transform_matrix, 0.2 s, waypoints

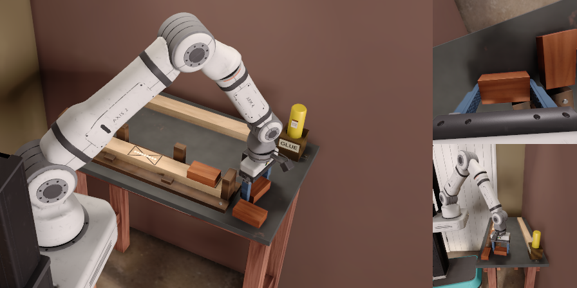R 428 -404 18, 0 0 -100, -92 39 -1, 79. Camera -791 -527 1259, 73 14 -67, 25 -96 7
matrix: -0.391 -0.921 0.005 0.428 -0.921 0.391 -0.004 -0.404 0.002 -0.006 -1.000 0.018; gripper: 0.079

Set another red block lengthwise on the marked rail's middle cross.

matrix: -0.391 -0.921 0.005 0.428 -0.921 0.391 -0.005 -0.403 0.003 -0.007 -1.000 0.043; gripper: 0.071
